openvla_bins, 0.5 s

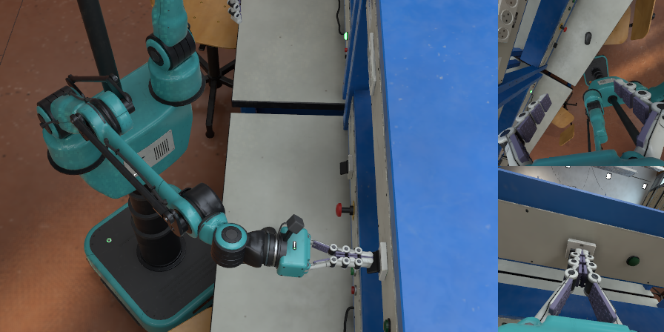R 217 177 1314, 99 11 6, -6 82 -56, 0. L 21 -348 1507, 2 57 82, -75 56 -36, 116. Camera 2681, -3 -57 -82

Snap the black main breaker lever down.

85 121 122 128 128 128 88 128 128 128 128 128 128 255
